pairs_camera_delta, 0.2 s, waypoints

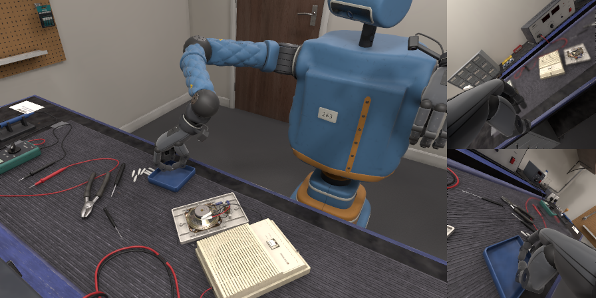R -146 57 865, 2 83 56, -100 2 0, 0, tips 17 38 108, 25 54 109, 6 44 66, -13 42 59. L 403 -29 619, 0 83 55, 55 -46 70, 22, tips 17 -27 124, 25 -66 125, 6 -66 125, -14 -67 121. Camera 548, 0 -83 -55

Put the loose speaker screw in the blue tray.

R: position x=-2 y=+3 z=+3 rotation rx=+0.0 ry=+0.0 rz=+0.2 thumb thumb_x=+1 thumb_y=+3 thumb_z=-2 index index_x=+0 index_y=-3 index_z=-1 middle middle_x=+0 middle_y=+0 middle_z=+0 ring ring_x=+0 ring_y=+0 ring_z=+0 | L: position x=+0 y=+0 z=+0 grip=-1 thumb thumb_x=+0 thumb_y=+0 thumb_z=+0 index index_x=+0 index_y=+0 index_z=+0 middle middle_x=+0 middle_y=+0 middle_z=+0 ring ring_x=+0 ring_y=+0 ring_z=+0
